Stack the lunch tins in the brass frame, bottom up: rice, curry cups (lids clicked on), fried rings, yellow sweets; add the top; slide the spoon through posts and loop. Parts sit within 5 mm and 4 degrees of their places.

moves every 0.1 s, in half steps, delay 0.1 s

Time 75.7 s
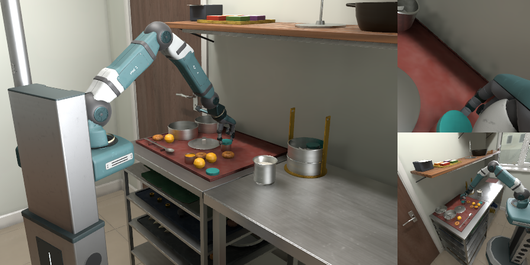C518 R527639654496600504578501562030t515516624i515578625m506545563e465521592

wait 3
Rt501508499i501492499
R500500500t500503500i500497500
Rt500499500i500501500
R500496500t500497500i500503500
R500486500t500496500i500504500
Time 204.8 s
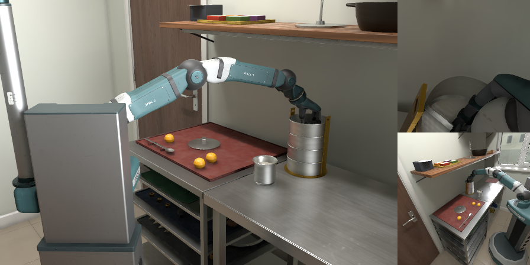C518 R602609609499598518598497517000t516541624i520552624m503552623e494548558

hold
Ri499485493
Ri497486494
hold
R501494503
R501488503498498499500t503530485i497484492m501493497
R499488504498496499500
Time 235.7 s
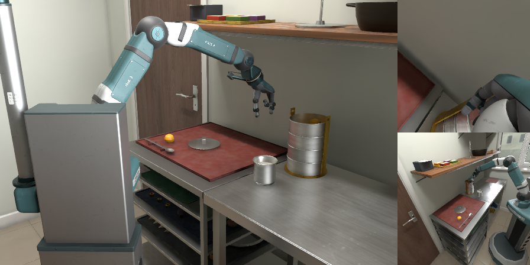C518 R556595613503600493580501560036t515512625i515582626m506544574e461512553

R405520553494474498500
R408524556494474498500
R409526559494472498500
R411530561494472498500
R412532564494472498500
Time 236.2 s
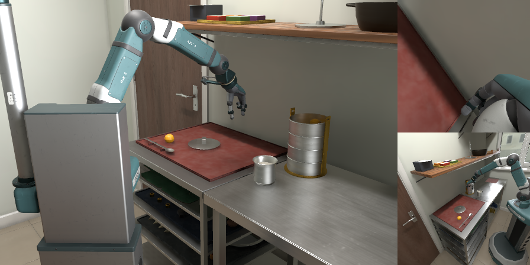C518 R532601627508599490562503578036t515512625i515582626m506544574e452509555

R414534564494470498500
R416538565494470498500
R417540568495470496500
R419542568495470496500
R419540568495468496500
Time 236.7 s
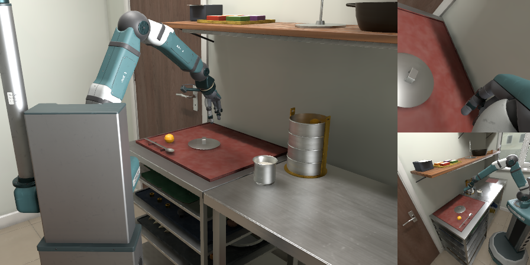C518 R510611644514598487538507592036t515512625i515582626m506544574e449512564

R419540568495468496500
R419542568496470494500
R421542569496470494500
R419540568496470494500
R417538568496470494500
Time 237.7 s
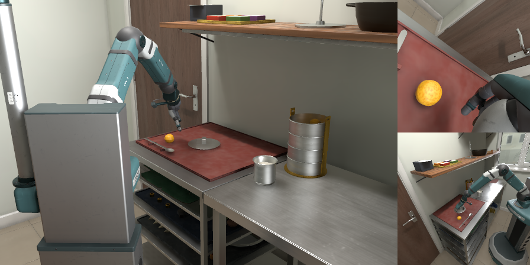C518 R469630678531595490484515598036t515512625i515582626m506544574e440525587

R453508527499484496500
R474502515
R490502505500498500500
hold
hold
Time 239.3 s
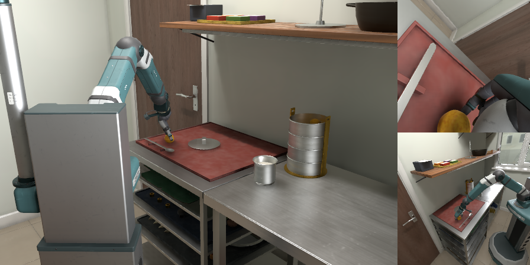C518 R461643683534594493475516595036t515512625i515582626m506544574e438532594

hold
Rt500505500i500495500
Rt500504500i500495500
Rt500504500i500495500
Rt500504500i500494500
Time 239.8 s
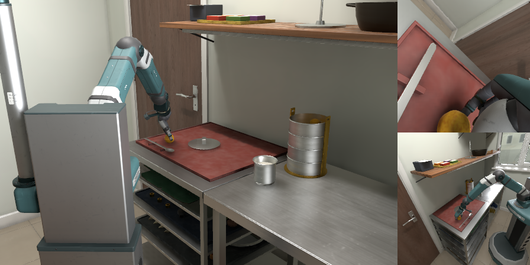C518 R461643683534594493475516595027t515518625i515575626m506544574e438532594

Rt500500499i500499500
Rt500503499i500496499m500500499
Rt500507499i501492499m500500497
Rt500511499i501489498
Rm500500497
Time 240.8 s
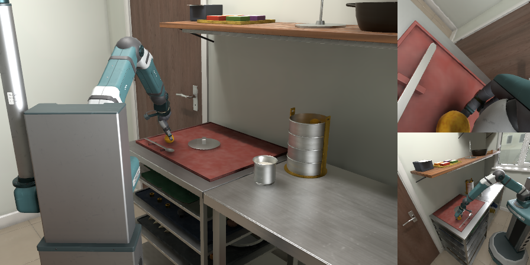C518 R461643683534594493475516595024t515519624i515573625m506544568e438532594

R503472497m500500497
R516462489500504500500
R534462473500508500500m500500497
R554468459502512501500
R572470446503516499500
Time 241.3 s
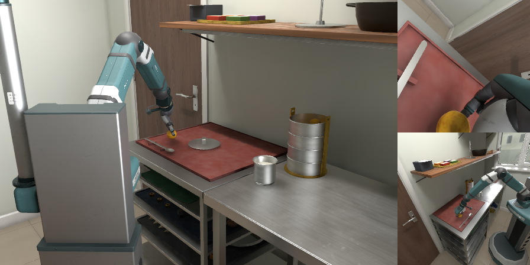C518 R468635678534594492480516597024t515520624i515573625m506544564e440526588

R582472436503518499500
R587472434503518499500
R587472434503520499500
R587470434503520499500
R589468432503520499500
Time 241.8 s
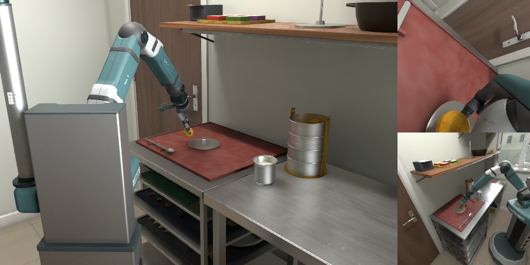C518 R492626659533594489499512599024t515520624i515573625m506544563e446518576

R589466432503520499500
R589466434503522499500
R587464434503522497500
R588460436503520497500
R588458436503520497500
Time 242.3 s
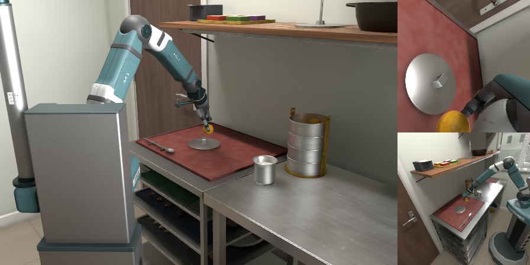C518 R512618643532594486517509598024t515520624i515573625m506544563e450513565

R588458436503520497500
R588456438503520497500
R587456440503520497500
R589454441504520495500
R590454443504518495500
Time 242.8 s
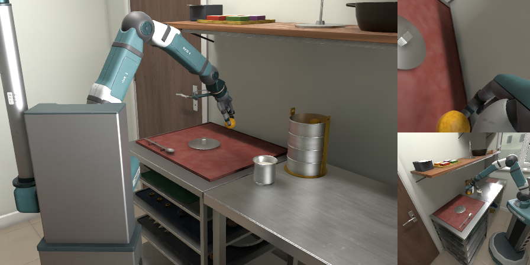C518 R537605626532593483537504593024t515520624i515573625m506544563e454511557

R591454446504518495500
R592456450503518497500
R595456453501516496500
R598460456501516496500
R603464462504516495500
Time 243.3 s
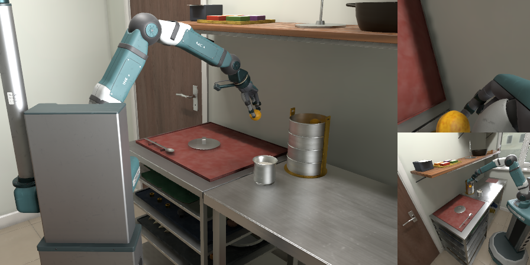C518 R559594615532593480550502587024t515520624i515573625m506544563e461513554

R602472470502514494500
R602480477501512496500
R598488484501510496500
R590494489501508496500
R575498491501506496500
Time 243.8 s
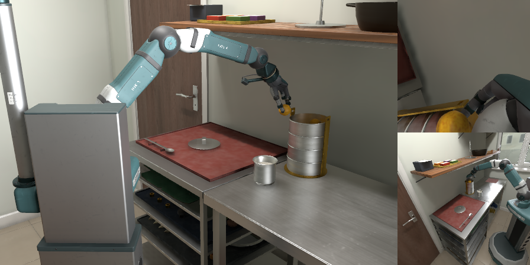C518 R585589609532592478559499581024t515520624i515573625m506544563e477525556

R558502496501504496500
R539502498
R517500499
R503498499501500498500
hold
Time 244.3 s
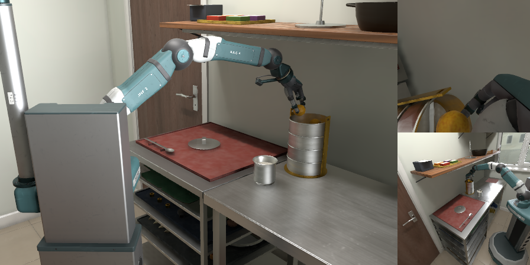C518 R594589609533592478561497579024t515520624i515573625m506544563e483531557

R500500500
R501504503499500502500
R503508503498500508500
R503512503493500515500
R505516504492500518500
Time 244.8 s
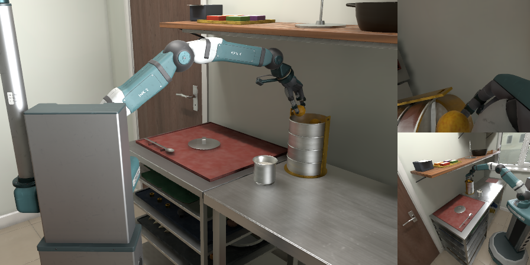C518 R594591609528593476561503579024t515520624i515573625m506544563e485535558

R505518504492500518500
R504516501493500516500
R502524501493500515500
R502538501495500509500
R500544500498500506500
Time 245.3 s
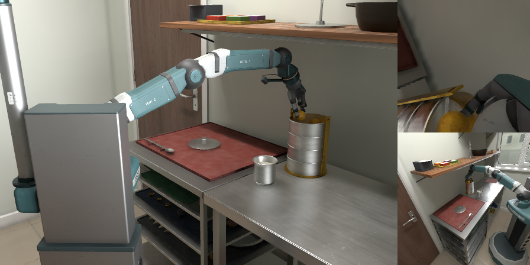C518 R595598609515594469560516579024t515520624i515573625m506544563e493550562

R500540500499500502500
R500530500
R500522500
R498512499
hold
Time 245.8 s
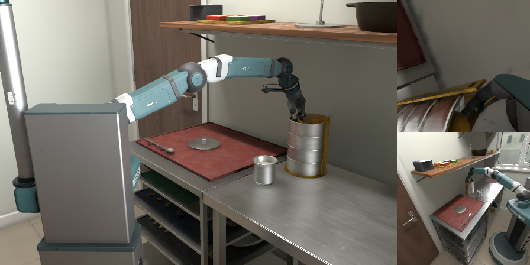C518 R595605609514594469559517579024t515520624i515573625m506544563e493550562

R500500500
hold
hold
Rt501505499i501494499
R500498500t500501500i500499500
Rt500498500i500502500
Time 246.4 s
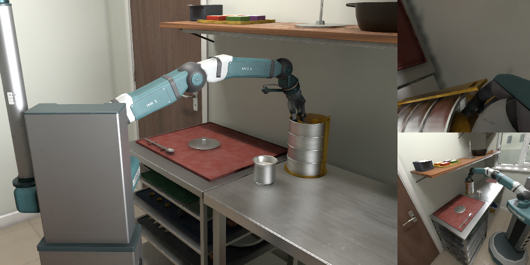C518 R595605609514594469559517579025t515518624i515573625m506544563e493551562

Rt500496500i500504500
Rt500496500i500504500
R500496500
R500480500t500499500i500502500m500499504
R498464499m500499507
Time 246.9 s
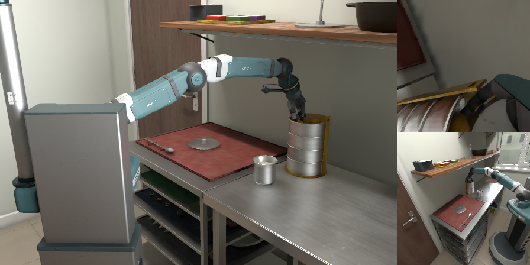C518 R595605609514594469559517579031t515515624i515577625m506544563e493551562

R498452499502500494500i500501500m500499507
R498450499505500491500m500500506
R496466499m500501504
R498488499501500498500m500501503
hold
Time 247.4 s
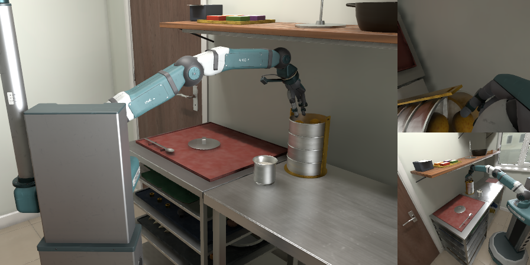C518 R594594609518594471560513579031t515515624i515578625m506543573e491545561

Rm500500501
R496498499t500501500i500499500
R480496489501500498500t501508499i501492499
R462496481t500504500i500497500
R444492473501500498500t500511499i501490499m500500499
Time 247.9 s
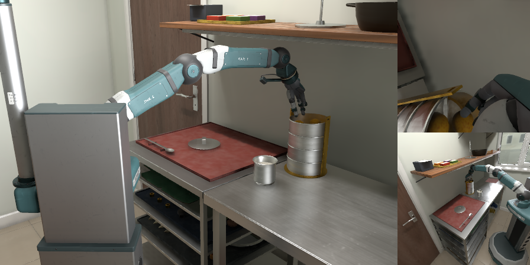C518 R592594608519594471560512579026t516518624i515574625m506543574e486537559

R432492471501500496500t500499500i500502500m500500501
R426494476501498496500i500502500
R424498481501498498500t500495501m500500501
R413504488501496498500
R404510498501492496500
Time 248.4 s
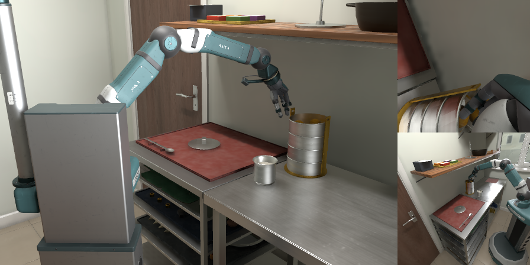C518 R573593602522594473559509580025t515518624i515575625m506543575e469517552

R400516511501490496500
R402522529503488497500
R410528544503484499500
R417534555501482498500
R423536563503482497500
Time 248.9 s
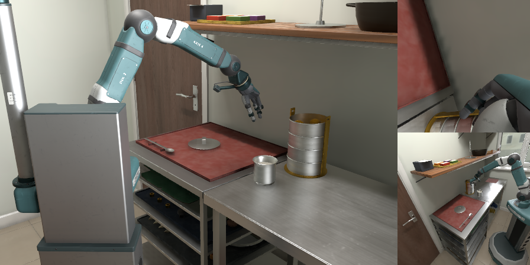C518 R548598608529593478549505587026t515518625i515575625m506543575e454509550

R427538569503482497500
R431538574503480499500
R435540578503480499500
R438542581503482499500
R440542581503482499500
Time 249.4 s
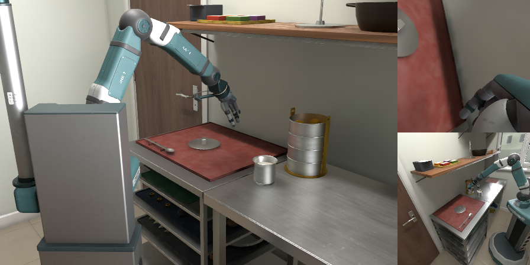C518 R531609627535592486533502594026t515518625i515575625m506543575e452510557

R444542583503482497500
R445542583503482497500
R447542586503482499500
R447542586503482499500
R449542584505484497500
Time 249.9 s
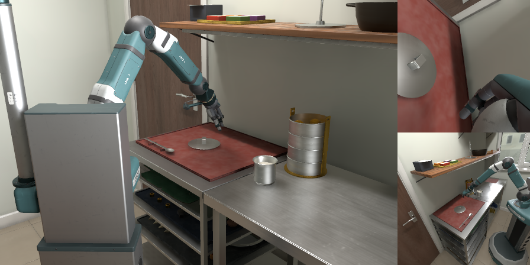C518 R516621651539592494516500599026t515518625i515575625m506543575e453517570

R450540583505484497500
R450538576505486497500
R450534568505486497500
R458526551505490497500
R467518536504492499500
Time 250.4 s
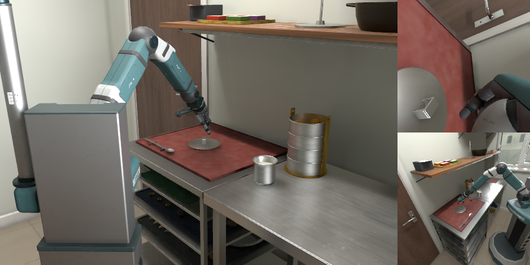C518 R504631670541591503503496600026t515518625i515575625m506543575e453525581

R479510518
hold
hold
hold
R500522500
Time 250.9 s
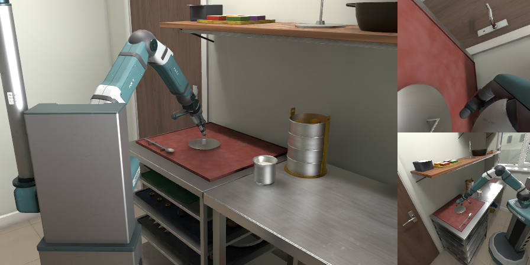C518 R502632673541591504502495600026t515518625i515575625m506543575e452526583

R500544500
R500552500
R500542500
R498524499
hold
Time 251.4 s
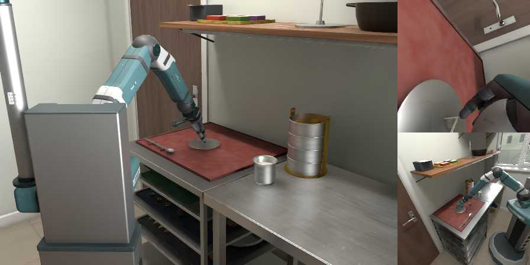C518 R502642673541591504502495600026t515518625i515575625m506543575e454531587

hold
hold
Rt500507500i500496500
hold
Rt500507500i500496500
Rt500505500i500496500
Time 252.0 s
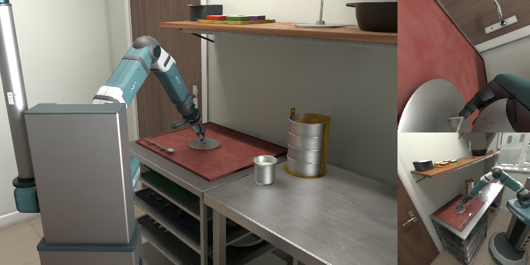C518 R502642673541591504502495600018t515524625i515571625m506543575e454531587

Rt500505500i500496500
Rt500500499i500496500
Ri500496500
Rt500506498i500497499m500500499
Rt501512498i501493498m500500497
Rt501515497i502489497
Ri502488497m500500497
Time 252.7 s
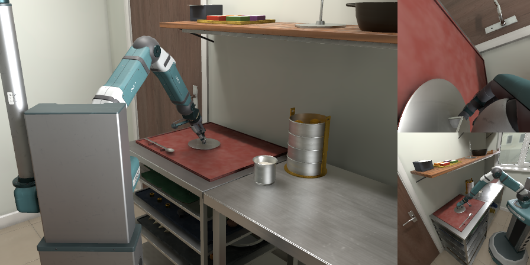C518 R502642673541591504502495600013t516528624i516568625m507544573e454531587

Rm500500497
Rm500500497
Ri501488497m500500497
Rm500500497
R501492498
R503476499m500500497
R511464491500502500500
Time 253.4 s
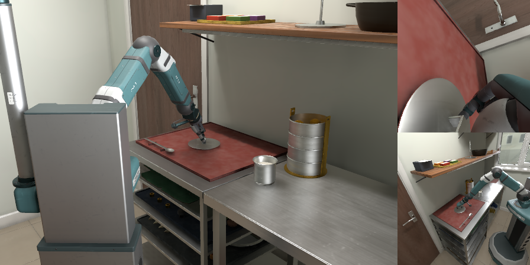C518 R502641673541591504502495600013t516528624i516568625m507544567e454530586

R525466476500506500500m500500497
R539466458500510500500
R552460443500514500500
R558452433500516500500m500501499
R560446425500516500500
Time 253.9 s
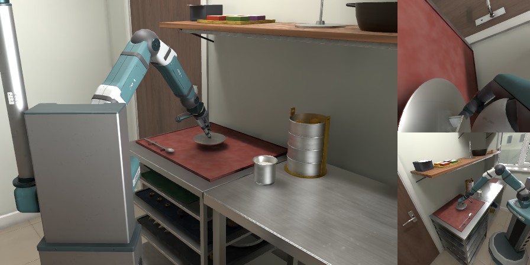C518 R511631663541591501510494599013t516528624i516568625m507544564e455523577

R561446423498516499500
R560446421498516499500
R560444421500518500500
R558442418500518500500
R558442418498518499500
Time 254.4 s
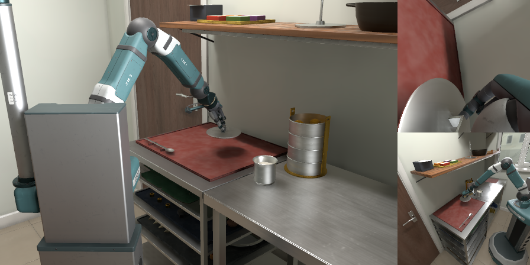C518 R526617642541591495525494597013t516528624i516568625m507545563e454513563

R558442418498518499500
R558442418500518500500
R560442419500520500500
R562444419499520502500
R563446422497518501500
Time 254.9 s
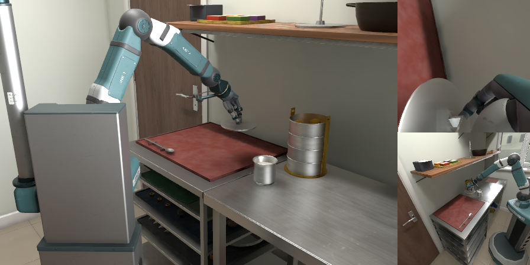C518 R540601621539591488541494591013t516528624i516568625m507545563e452508551

R567446423498518499500
R573450425501518498500
R581456432501518498500
R591464439500518500500
R600476453500516500500
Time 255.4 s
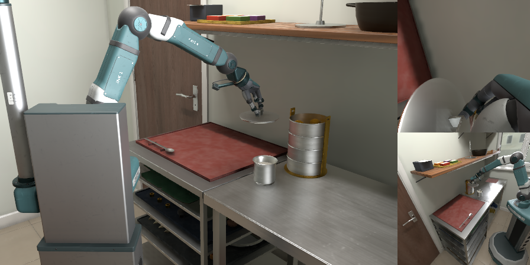C518 R559588602537591481556494583013t516528624i516568625m507545563e456508546

R607488468498512499500
R604500484498510499500
R594510495
R577514502501504498500
R555512505
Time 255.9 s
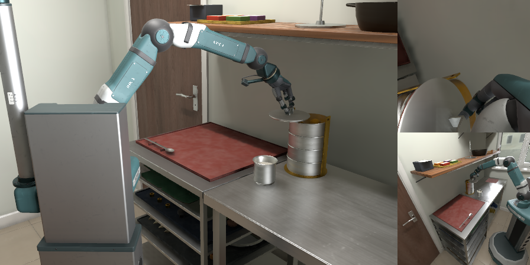C518 R585587596534591477564496577013t516528624i516568625m507545563e474520550

R534508505501502498500
hold
R502500501501500498500
hold
hold
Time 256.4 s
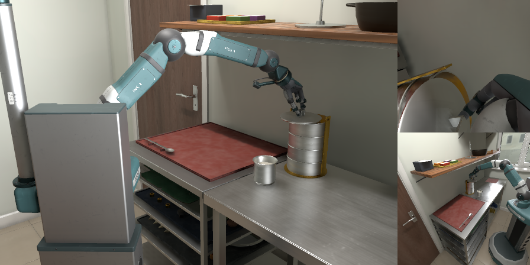C518 R591589597534591477565495576013t516528624i516568625m507545563e477523551

R500500500
R502500501
R511500510500498500500
R525500521498498499500
R536500531498496499500
R539500534
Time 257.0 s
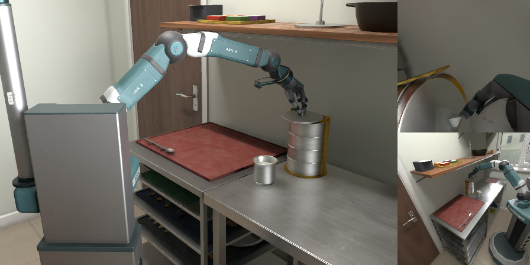C518 R595589600535591477564495577013t516528624i516568625m507545563e482529554

R536498531501500503500
R528498524503504503500
R517496514507508504500
R507494504508512507500
R503494499510514508500
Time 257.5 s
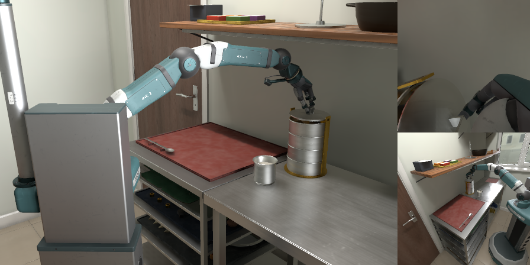C518 R603589606530593479566495575013t516528624i516568625m507545563e489540557

R503496499510514509500
R503496499510514509500
R503496499510514509500
R501496498508514507500
R501500498508512507500
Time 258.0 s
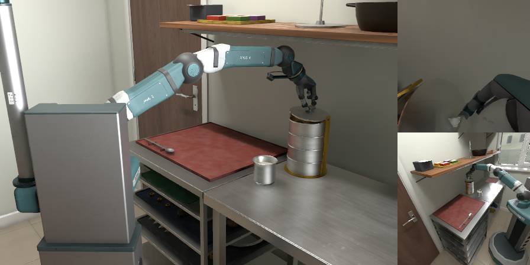C518 R603588606519597485577495564013t516528624i516568625m507545563e491543558

R501514498504508506500
R503526499501504503500
R500524500
R500516500
R501512498
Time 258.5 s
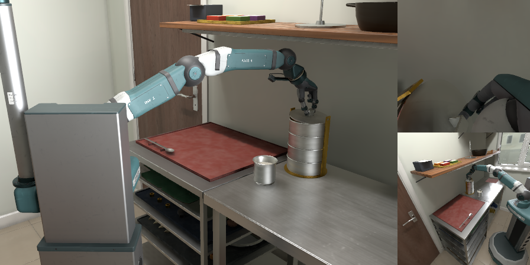C518 R602592606516598486579495561013t516528624i516567625m507545563e492544558

R503508497
hold
hold
R504498499
R503492499498498499500
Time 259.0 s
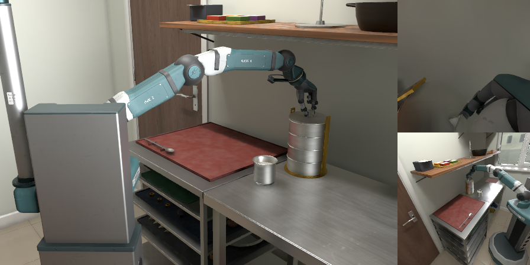C518 R603592606516598486579495561013t516528624i516567625m507545563e492545558

R503492499
R503496499497496497500
R503508499497496497500
R500516500
R500512500
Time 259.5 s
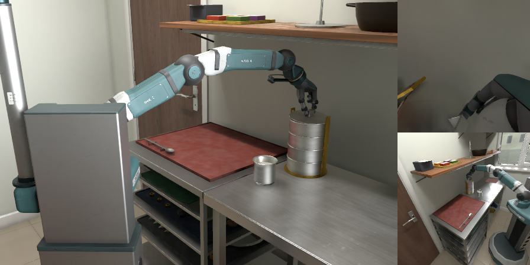C518 R603592606518597485577495563013t517528624i516567625m507545563e492544558

R502508501
hold
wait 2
R503508497
R506510496
R504510499
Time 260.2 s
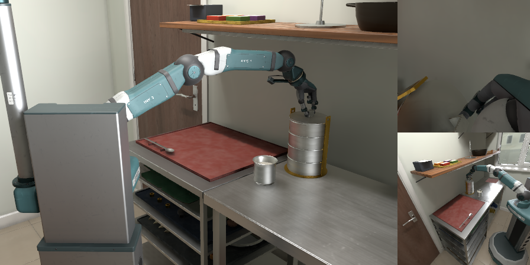C518 R603593606519597485577495563013t517528624i516567625m507545563e492544558

R503508503
R500508500
R498508493
R494508498
R497508503499498502500
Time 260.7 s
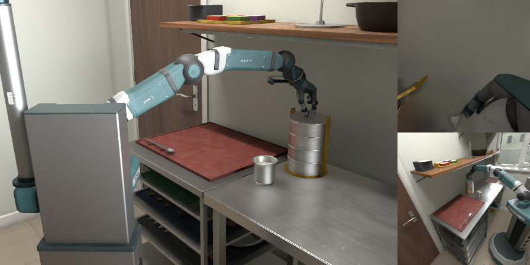C518 R603593605519597485577495563013t516528624i516568625m507545563e491543558

R501508503
R504508501
R503508499500500500500
hold
hold
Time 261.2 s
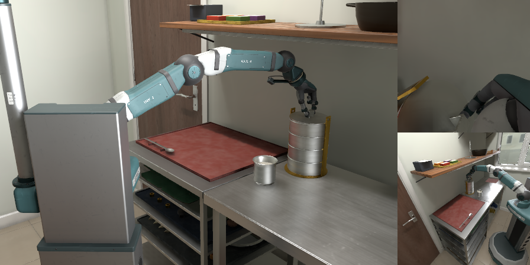C518 R603593606519597485577495563013t516528624i516568625m507545563e492544558

hold
R502500501
R500494500497498501500
R500494500496496499500
R498496499497496497500t499512496
R498504499
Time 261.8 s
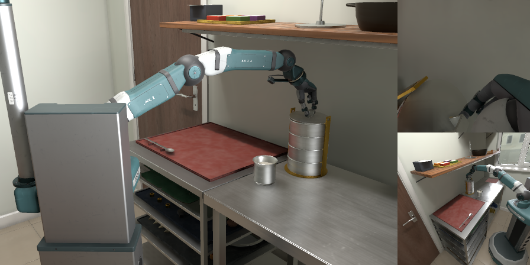C518 R603592606519597484576496565013t516528624i516568625m507545563e492544558

R500512500498498499500
R500510500
hold
R500508500500500500500
hold
